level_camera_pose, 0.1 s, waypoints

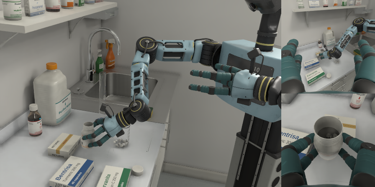R -155 581 925, -83 56 -1, -1 0 100, 41, tips 19 -28 131, 19 29 131, -19 28 131, -19 -28 131. L 195 240 716, -75 7 66, 66 6 75, 112, tips 19 66 131, 19 -66 131, -19 -66 131, -19 66 131. Camera 666, 3 39 92, 100 -7 0
R461645481417556499499500600041t500500500i500500500m500500500r500500500 L549560429425507566566506575112t500500500i500500500m500500500r500500500

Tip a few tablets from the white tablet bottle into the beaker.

R461654481417556499499501600026t500510498i500483495m500483496r500517496
